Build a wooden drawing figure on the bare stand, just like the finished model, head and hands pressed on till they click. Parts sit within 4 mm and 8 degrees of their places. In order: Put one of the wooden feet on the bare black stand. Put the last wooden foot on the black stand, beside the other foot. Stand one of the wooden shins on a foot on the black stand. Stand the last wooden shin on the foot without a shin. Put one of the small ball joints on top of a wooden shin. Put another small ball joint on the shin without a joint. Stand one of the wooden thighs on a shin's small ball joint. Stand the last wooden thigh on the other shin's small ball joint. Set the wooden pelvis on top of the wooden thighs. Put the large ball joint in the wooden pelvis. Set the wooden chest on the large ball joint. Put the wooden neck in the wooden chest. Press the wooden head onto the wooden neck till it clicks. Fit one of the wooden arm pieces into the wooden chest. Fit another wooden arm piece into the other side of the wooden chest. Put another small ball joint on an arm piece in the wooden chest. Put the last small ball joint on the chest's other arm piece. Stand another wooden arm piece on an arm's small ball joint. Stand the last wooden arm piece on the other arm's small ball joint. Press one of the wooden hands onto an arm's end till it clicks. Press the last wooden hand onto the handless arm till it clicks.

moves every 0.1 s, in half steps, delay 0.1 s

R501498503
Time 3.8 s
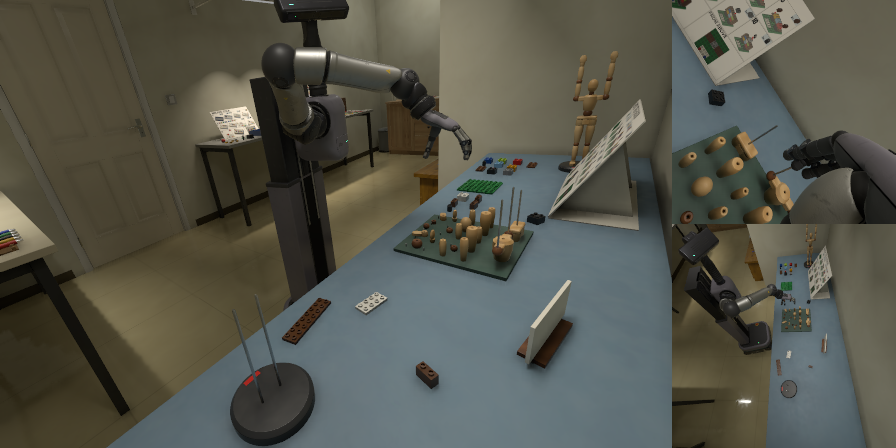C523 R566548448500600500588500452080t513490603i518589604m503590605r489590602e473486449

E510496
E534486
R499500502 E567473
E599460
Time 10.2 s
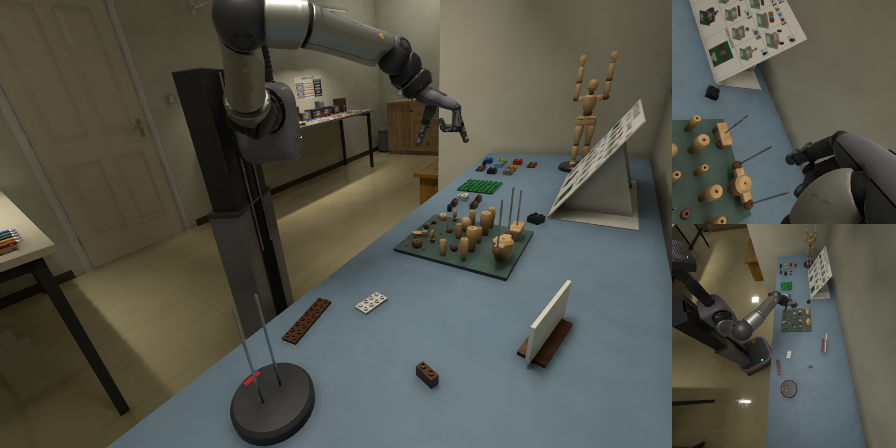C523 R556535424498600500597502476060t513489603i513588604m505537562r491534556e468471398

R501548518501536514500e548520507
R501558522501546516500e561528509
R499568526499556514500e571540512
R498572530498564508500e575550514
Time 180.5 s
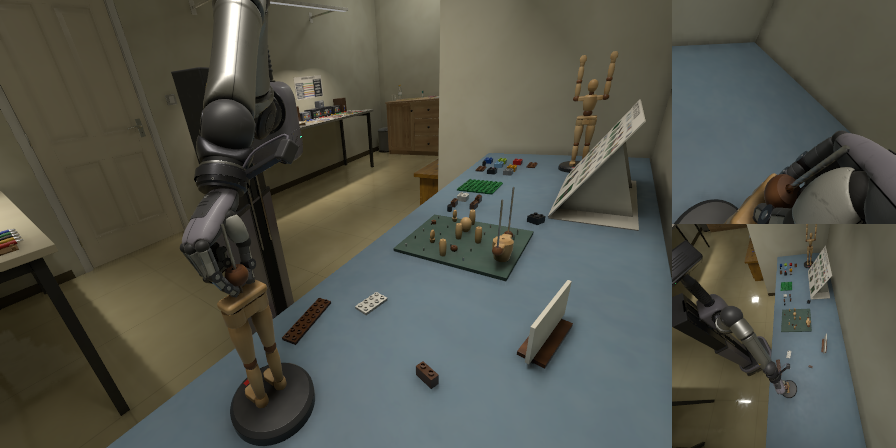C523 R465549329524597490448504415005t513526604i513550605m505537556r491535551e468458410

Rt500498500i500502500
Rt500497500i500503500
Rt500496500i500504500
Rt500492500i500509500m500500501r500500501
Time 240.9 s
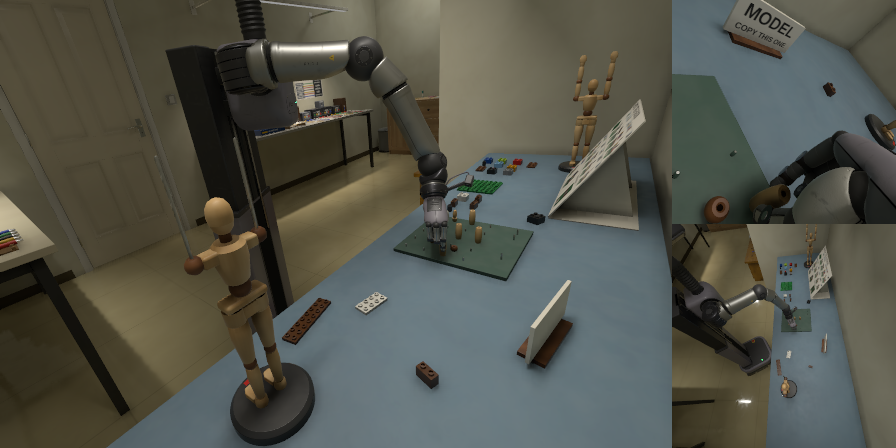C523 R556594417510599497468500405005t513526605i513551606m505536562r491534555e519488450

Rt500504499i501494498m500500499r500500499
Rt500505498m500500497r500500498
Rt500508498i501492498
R499496502m500500497r500500498
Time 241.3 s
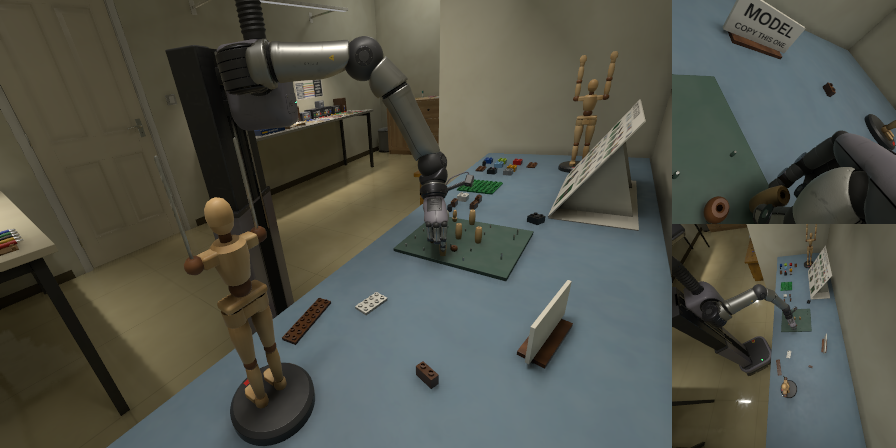C523 R556594417510599497468500405005t513526605i513550606m505537561r491534554e519488450

R499490502t501507499m500500497r500500498
R499480502r500500498
R499472502
R499472502
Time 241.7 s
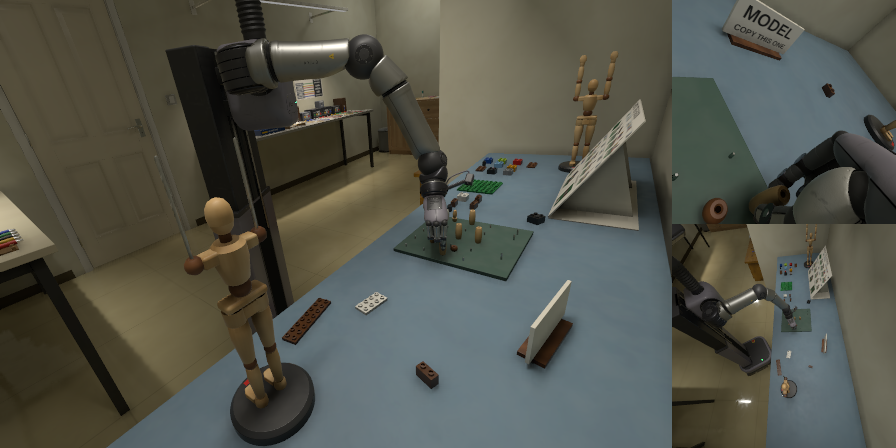C523 R556592417510599497468500405005t513526605i513550606m506537557r491534552e519485450

R497478501m500500499r500501499
R499486502
hold
hold
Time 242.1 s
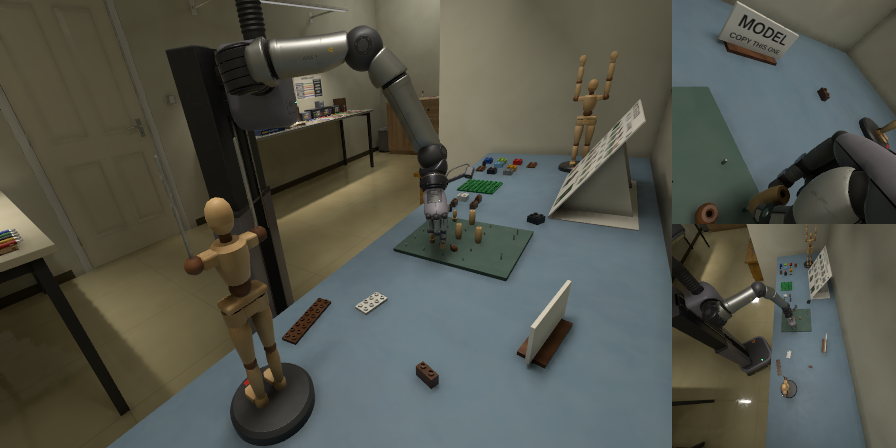C523 R556589417510599497468500405005t513526605i513550606m506537557r491535551e519483450

hold
R496492498
R493486495
R484472487
R473460478500502500500e496454505
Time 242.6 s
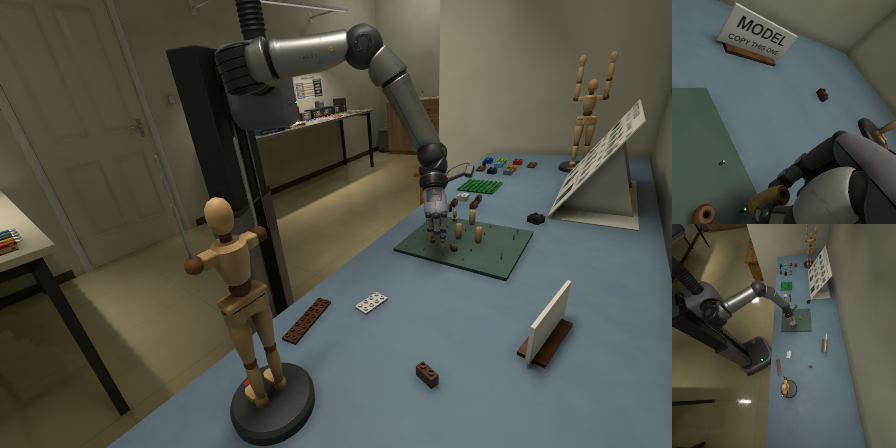C523 R556587416510599497468500405005t513526605i513550606m506537557r491535551e519480449

R457444462500504500500e493438497
R445432451500506500500
R434424440500508500500
R428422433500510500500
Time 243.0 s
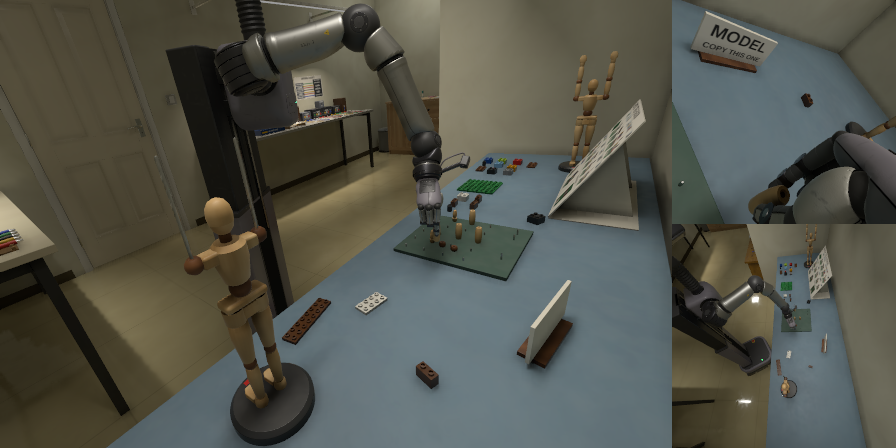C523 R546576407510599497465500406005t513526605i513550606m506537557r491535551e517467448

R427422430499514502500
R426422430499516502500e466426468
R426422430502520501500e462430462
R426422430502522501500e453432456
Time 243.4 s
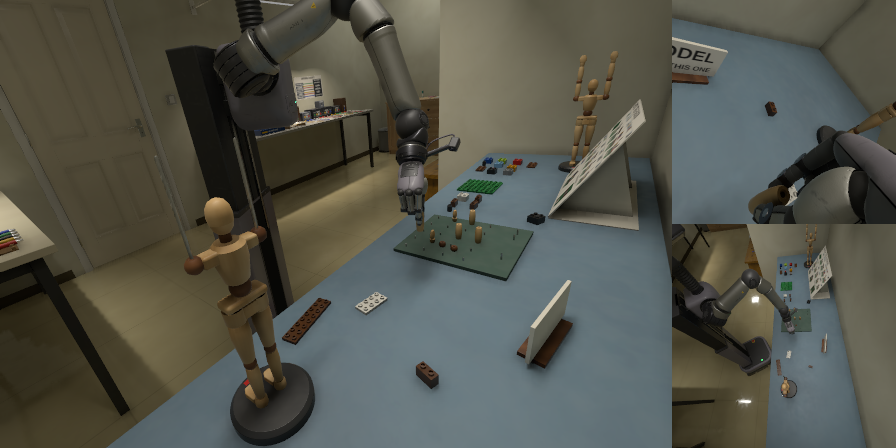C523 R535563396510599496457500409005t513526605i513550606m506537557r491535551e511453442

R427422430500526500500
R428422428500528500500
R428420428500530500500
R428420428502530501500
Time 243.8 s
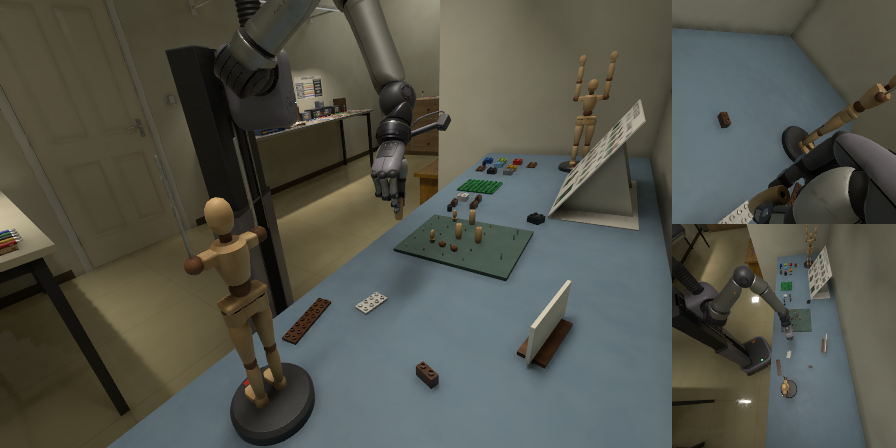C523 R521549382510599495443501418005t513526605i513550606m506537557r491535551e500441432

R427420430502532501500e432452456
R427420430500532500500
R427420432500534500500
R427420432500536500500
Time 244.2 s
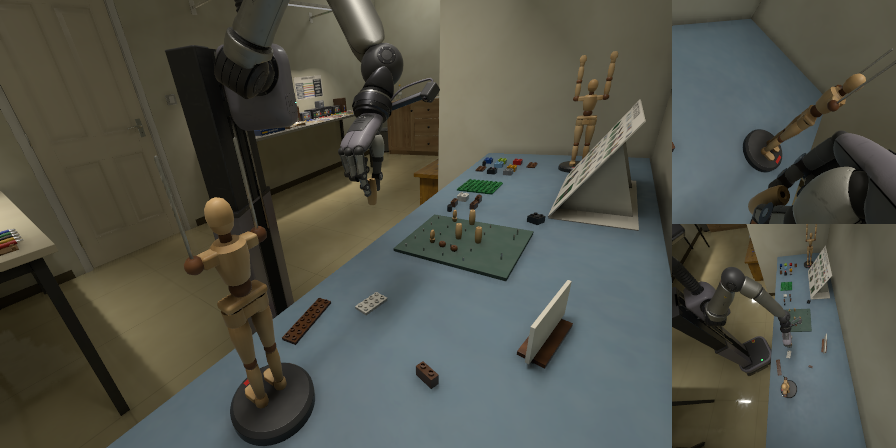C523 R506533367509599494426503433005t513526605i513550606m506537557r491535551e487433425

R427420432500536500500
R427420432500536500500
R427418432500536500500
R428416435500536500500e455490479
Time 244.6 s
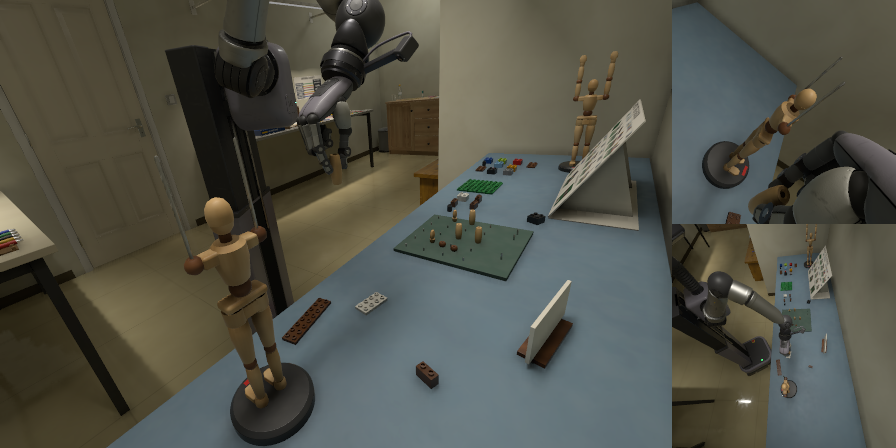C523 R495520356508599493414503449005t513526605i513550606m506537557r491535551e475429419

R427416437499534502500e462494482
R428416439499534502500e467500482
R432424445499532502500e470504479
R440436453500530500500e477508477
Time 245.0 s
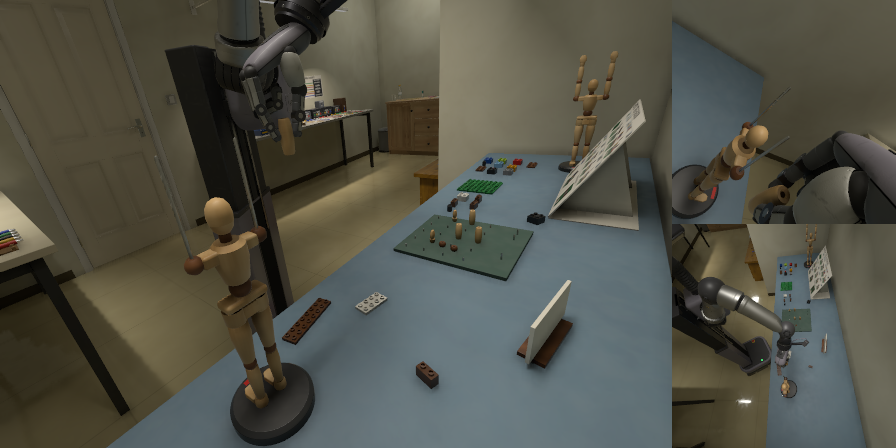C523 R481505344506599492405504469005t513526605i513550606m506537557r491535551e468429416

R452454465500524500500
R465470474499518502500
R478486486
R490496493
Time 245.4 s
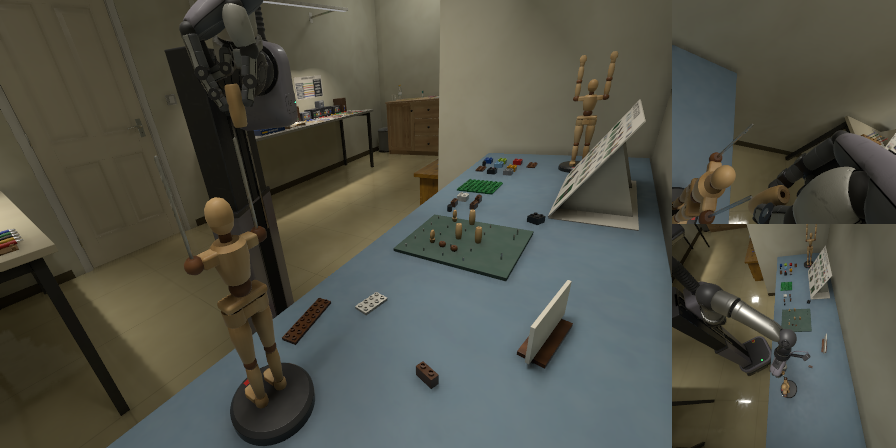C523 R473497338505599491402504483005t513526605i513550606m506537557r491535551e466430412

R498500499498502499500
R499500502
hold
hold
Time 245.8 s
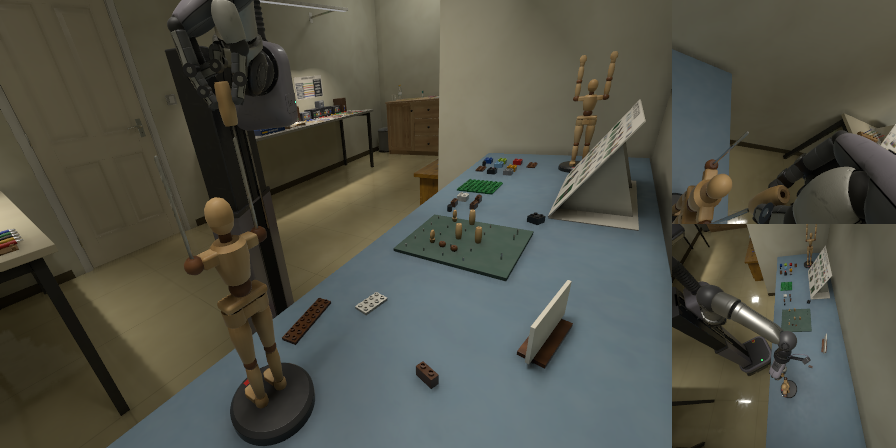C523 R472497337505599490401504484005t513526605i513550606m506537557r491535551e465430412

hold
hold
hold
R503498503
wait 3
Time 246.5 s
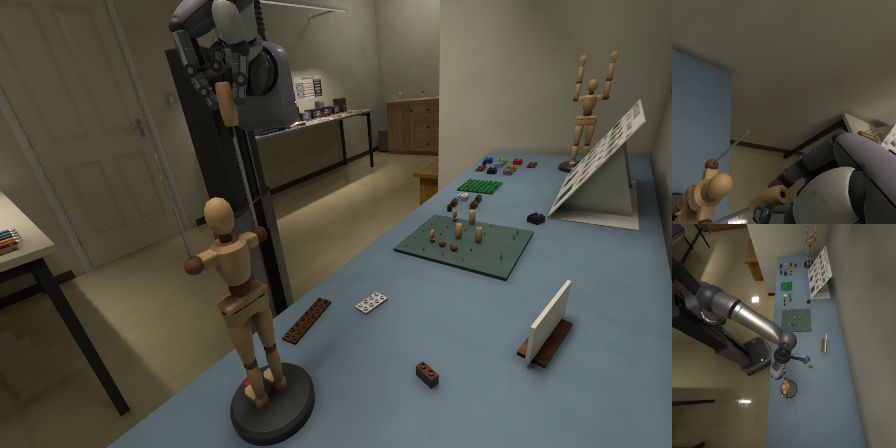C523 R472497337505599490401504484005t513526605i513550606m506537557r491535551e466430412

R498504504
R498508506498500499500
R498514506
R498514506496500498500
R498514504
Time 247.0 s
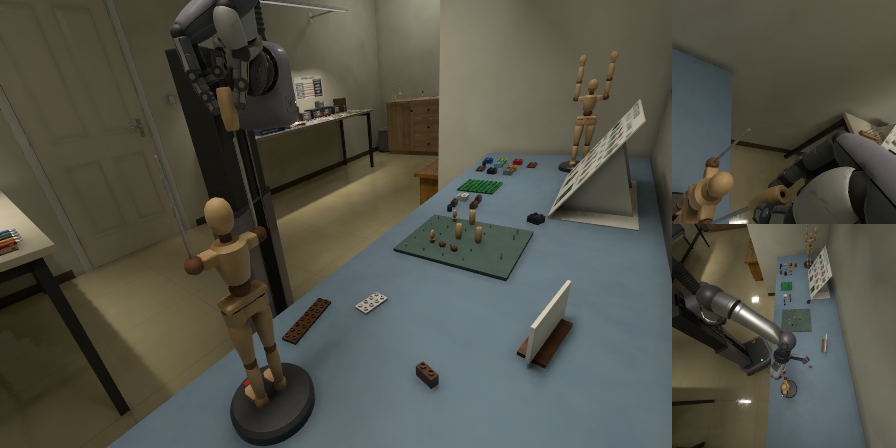C523 R472499337506599490401504484005t513526605i513550606m506537557r491535551e465430412

R498512504
R499510502
R499508502
hold
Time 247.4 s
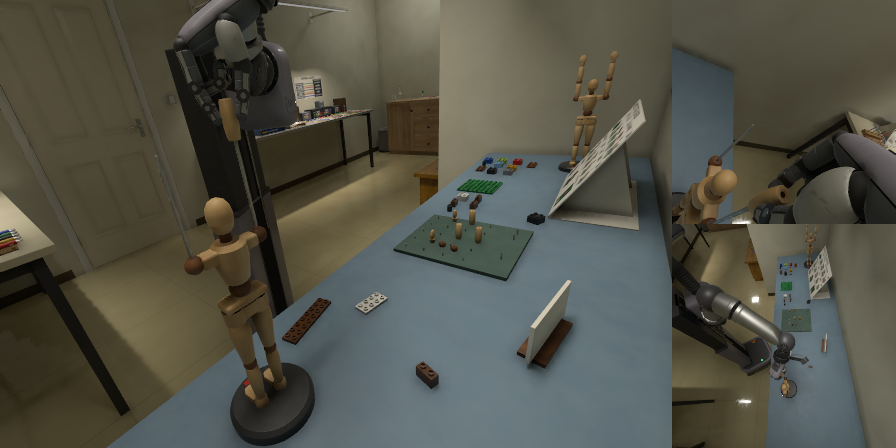C523 R472502337506599489401504484005t513526605i513550606m506537557r491535551e466430412

hold
hold
R501502503
R501510503
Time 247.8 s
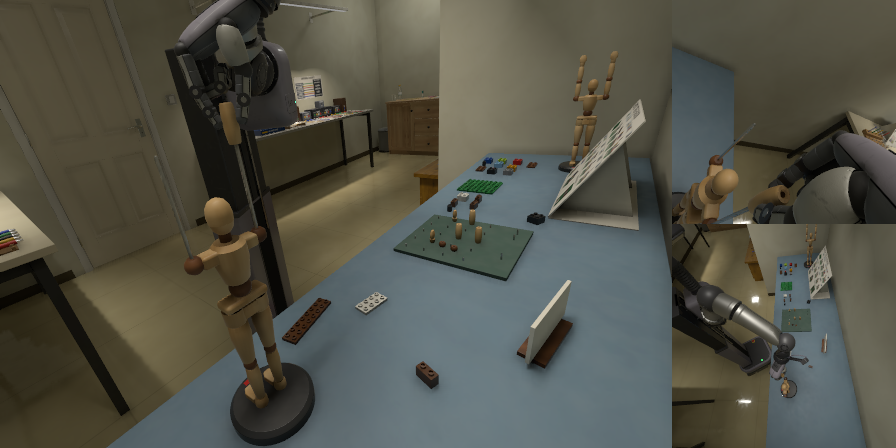C523 R472502337506599489401504484005t513526605i513550606m506537557r491535551e466430412

R501526503496500500500
R498540504492500499500
R500554504486500496500
R500564506482500497500e528510501
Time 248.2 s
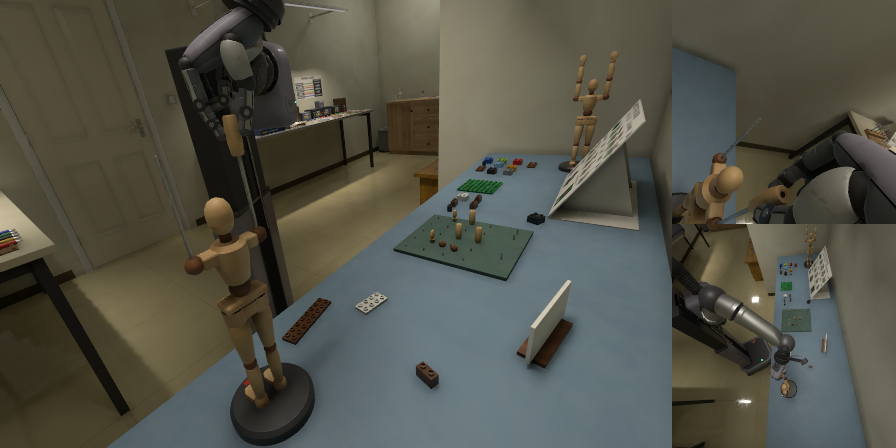C523 R472508337506599486401504484005t513526605i513550606m506537557r491535551e467431411

R500572506482500497500e536516498
R500576506486500498500e536522491
R500570504e529526484
R498560504496500498500e521526481
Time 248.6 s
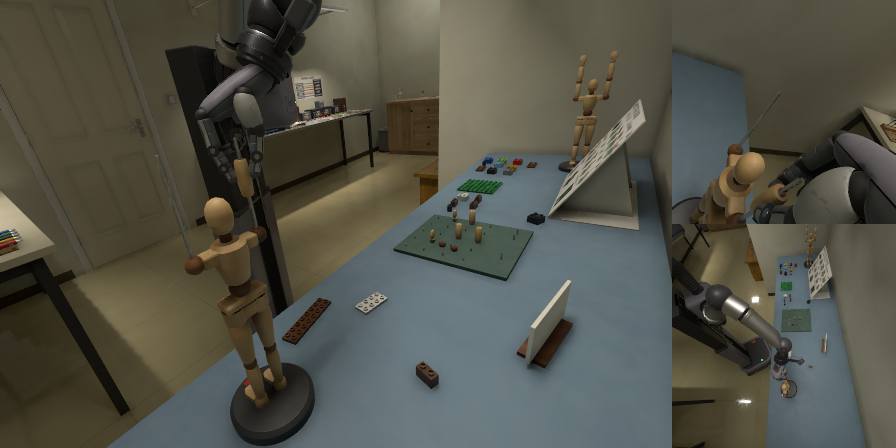C523 R472521338508597476401504484005t513526605i513550606m506537557r491535551e473435410

R498540504e513520486
R499520502
R501506503
hold
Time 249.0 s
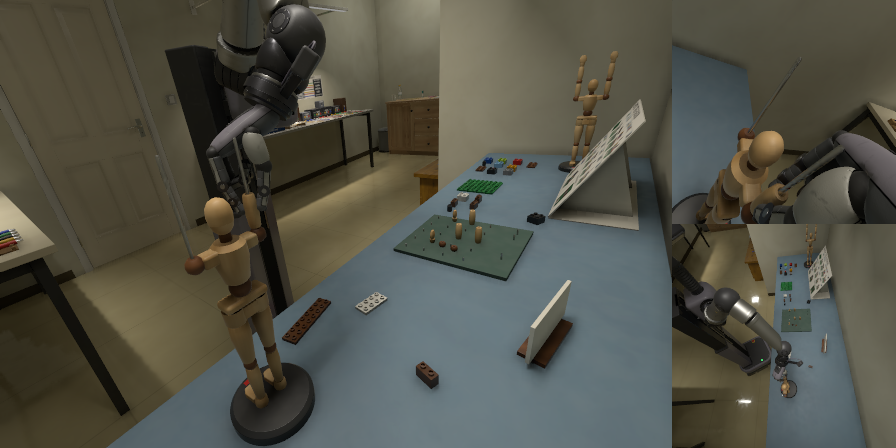C523 R472528338508596475401504484005t513526605i513550606m506537557r491535551e475437409

hold
hold
R499498502
Rt500504499i500497499
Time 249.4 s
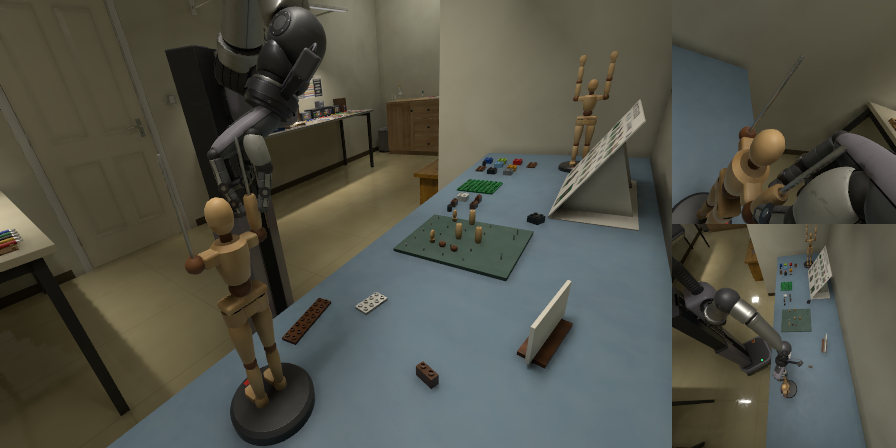C523 R472528338508596475401504484005t513526605i513550606m506537557r491535551e475437408

Rt501500500i500499500
Rt500498500i500502500
Rt500497500i500503500
Rt500496500i500504500
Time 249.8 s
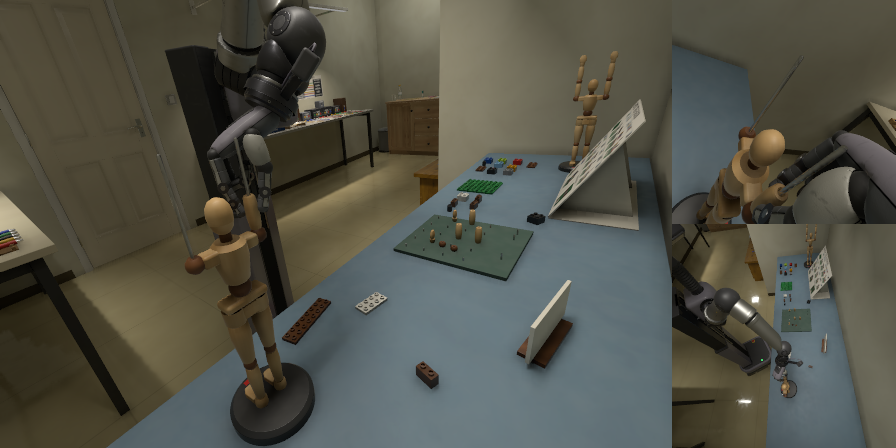C523 R472528338508596475401504484007t513524605i513551606m506537557r491535551e475437408

Rt500493499i499509499m500500501r500500501
Rt500497499i499506499m500499503r500499503
Ri500504499r500499504
Rt500501500m500499503
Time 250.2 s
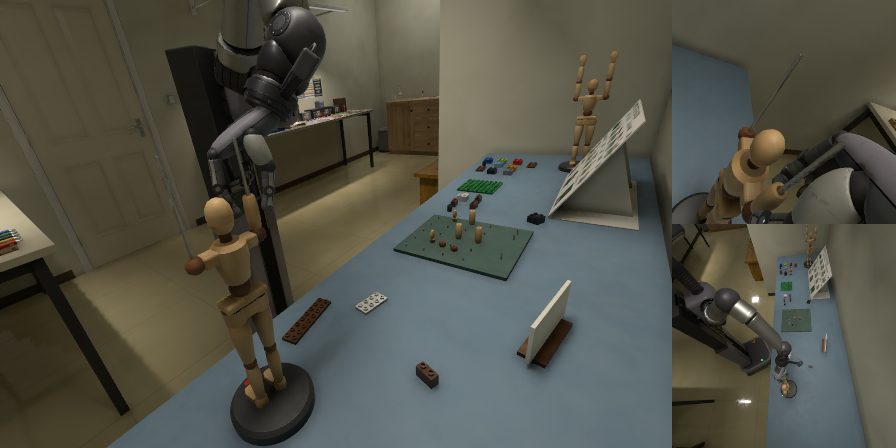C523 R472528338508596475401504484015t513519604i512558605m506536558r491534552e475437408

Rm500500502
R500496504i500499500m500500502r500500501
R500492506
R500482511m500501501
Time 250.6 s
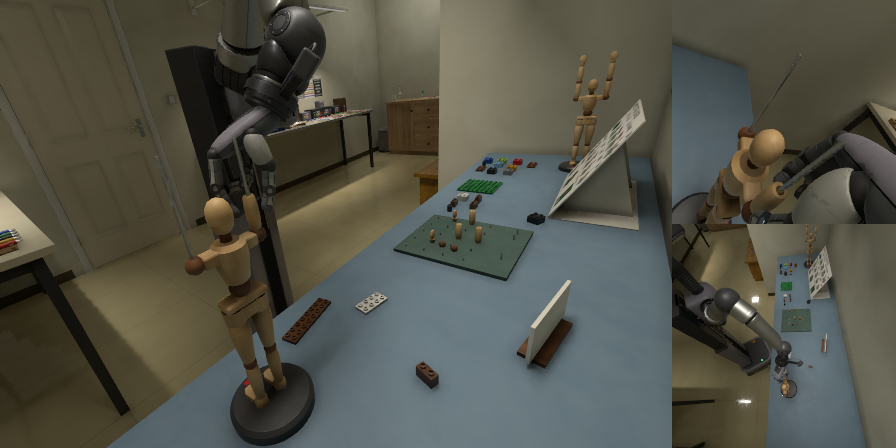C523 R472528338508596475401504484014t513520604i513558605m506536561r491534555e475437409

R503472519500498500500m500501501
R510462533500494500500
R521454548502488501500
R538452559502478501500
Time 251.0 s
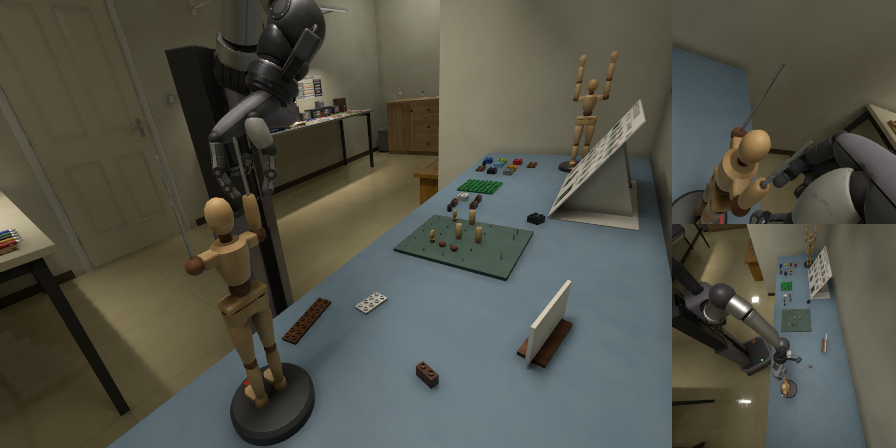C523 R473522343509597475402504480014t513520604i513558605m506537562r491534555e473432414

R556458567502466501500e501460565
R573470570502454501500
R588482570504444502500
R598492567503438503500
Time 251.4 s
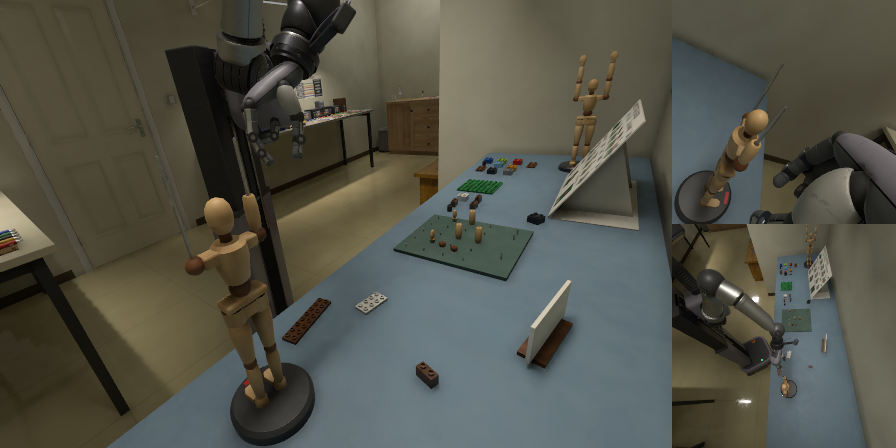C523 R488516356515597481413504451014t513520604i513558605m506537562r491534555e474425426

R603498565501434503500
R605502564502432501500e512490540
R605502564502430501500e510492533
R605502564504430502500e509494525
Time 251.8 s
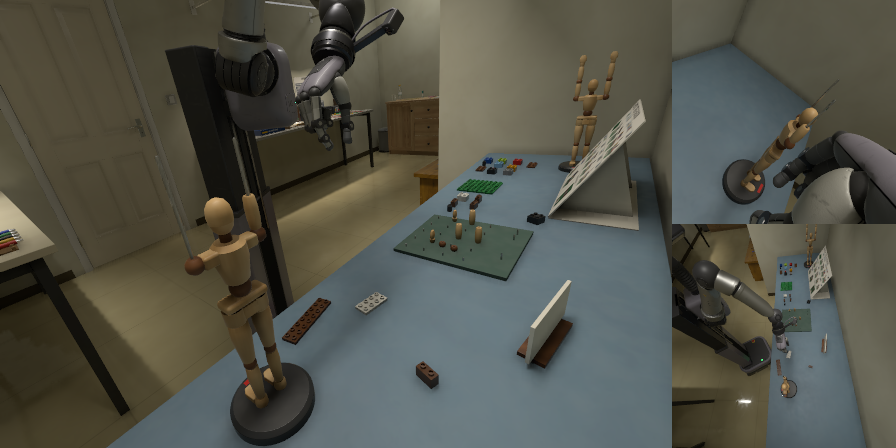C523 R505516366519597488437503422014t513520604i513558605m506537562r491534555e476423434

R606502562501430503500
R606502562501430503500
R606502562501430503500
R605502564502430501500
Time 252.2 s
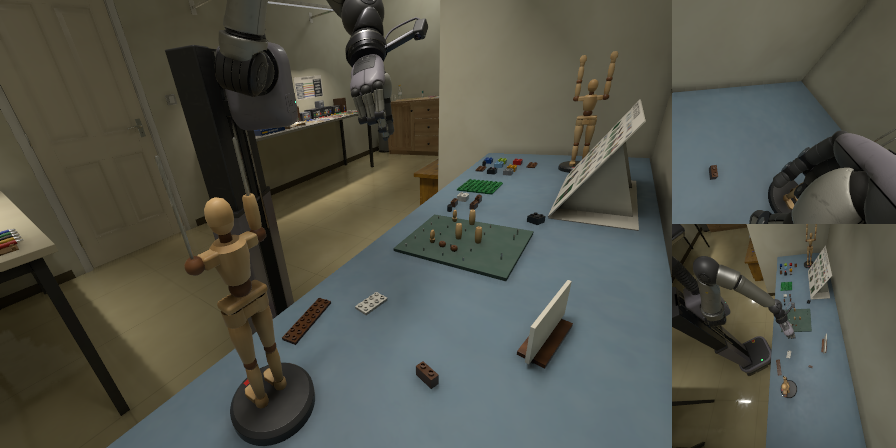C523 R524517378520598497476502403014t513520604i513558605m506537562r491534555e478423436

R605502564500430500500
R604504563500430500500e516512492
R601508564499430502500
R593518567499430502500
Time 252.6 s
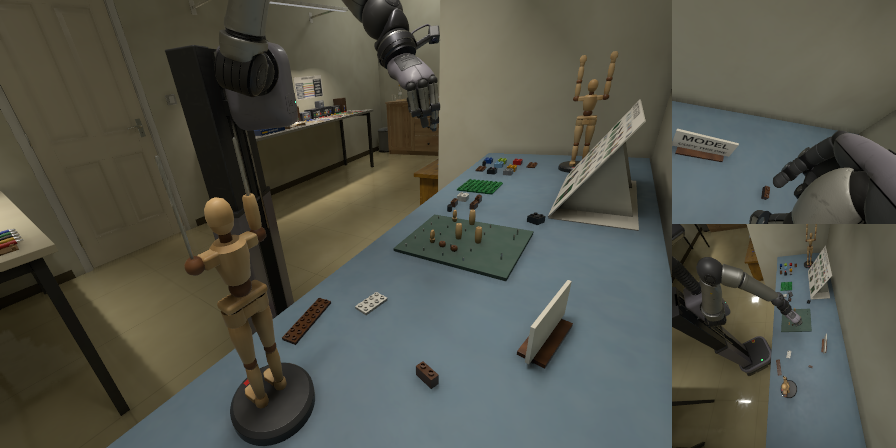C523 R543518389518598506520502402014t513520604i513558605m506537562r491534555e480425435

R583530570500430500500
R571542573498430499500e549524512
R556556578498432499500e576532567
R547568583499432502500e601552625
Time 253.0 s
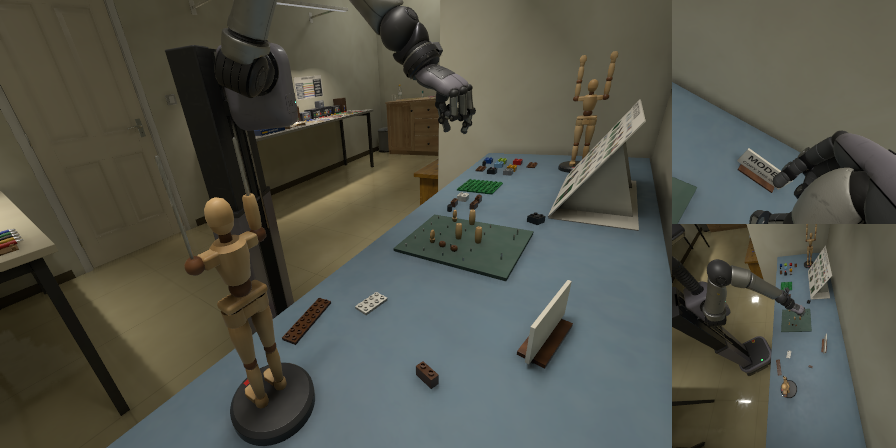C523 R557525402514598511560501420014t513520604i513558605m506537562r491534555e489429437

R541574587500432504500e601570632
R547570585498430499500e578572583
R546570582497430497500e557564530
R542574581497430497500e542556492
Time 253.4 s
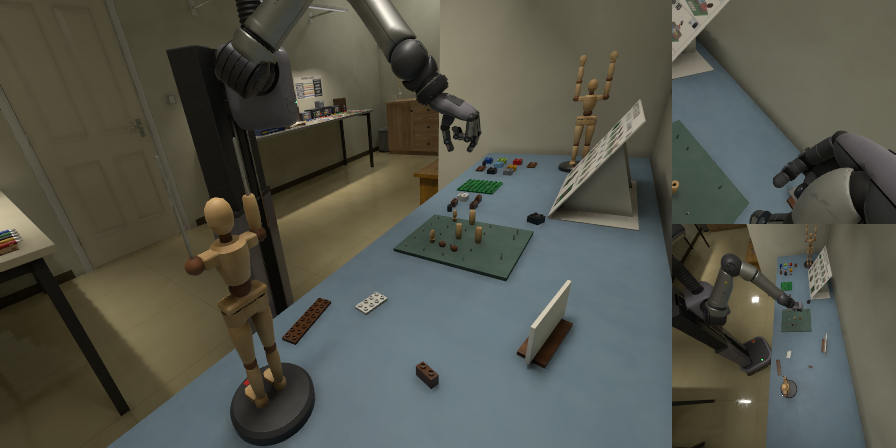C523 R565539418506599514589502453014t513520604i513558605m506537562r491534555e504441453

R542574581498430499500e538554477
R541574582498430499500e538560477
R541572582498432499500
R541574582497432497500
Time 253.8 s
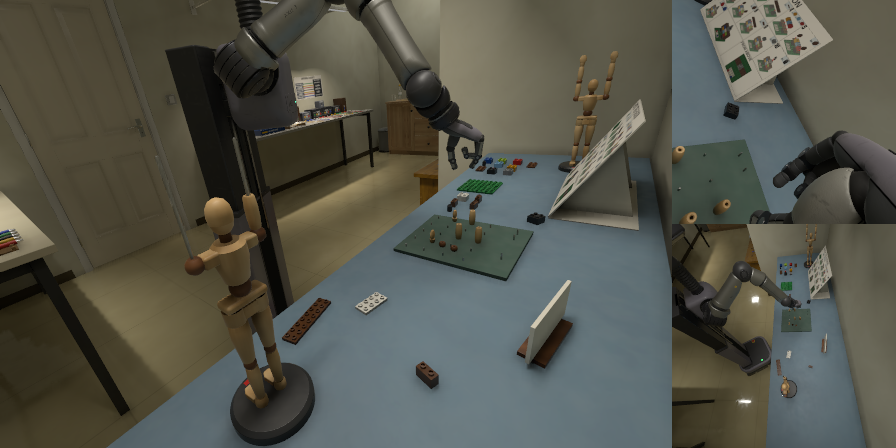C523 R573553432499599514600501496014t513520604i513558605m506537562r491534555e511452450

R541574582497432497500
R543578579497438497500
R543582572499448497500
R543586562499462497500
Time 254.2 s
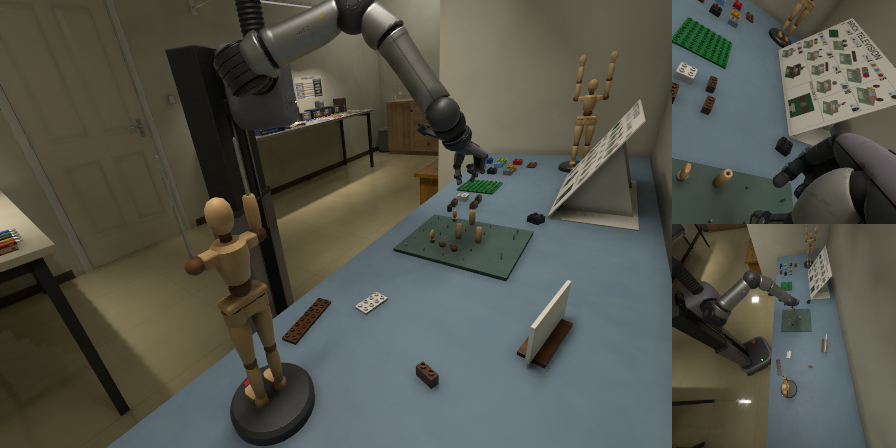C523 R582570448495599511592501538014t513520604i513558605m506537562r491534555e517469450

R541586548499476497500
R535580534499488497500
R527570522
R519552512498502499500
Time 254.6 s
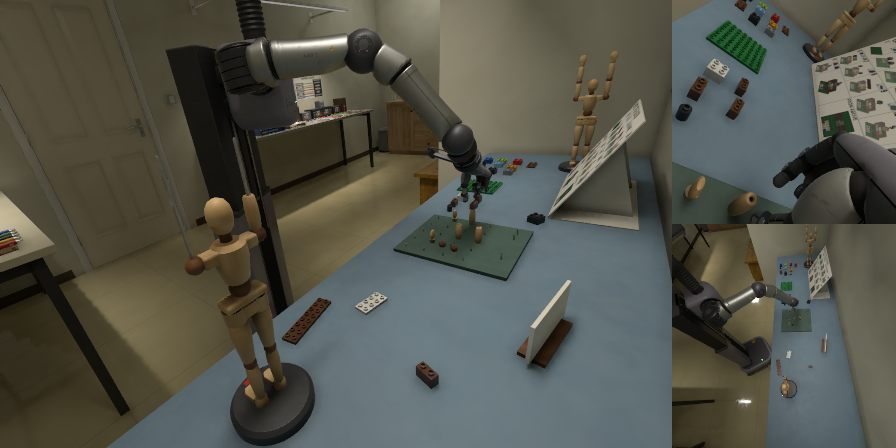C523 R588583454494599510589500546014t513520604i513558605m506537562r491534555e519488451

R509534504
R504516502
R499506502
hold
